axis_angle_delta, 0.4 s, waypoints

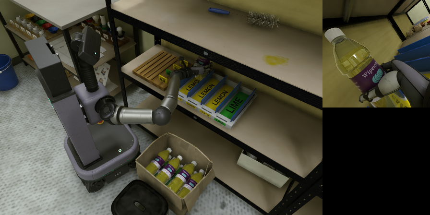R 665 -198 717, 89 46 -2, 47 -89 0, 72, tips 13 -3 105, 16 82 106, 2 81 105, -12 81 103. Base. Camera -167 -947 1521, 39 55 -74, 82 -58 0

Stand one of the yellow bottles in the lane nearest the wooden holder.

position: 0.1 0.0 -0.2; rotation: 0.49 -0.87 0.02 0.6; gripper: 8.1; thumb: 0.0 -0.8 -0.2; index: 0.2 0.8 -0.2; middle: 0.1 0.9 0.0; ring: 0.1 0.9 0.0
base: 0.0 0.0 0.0
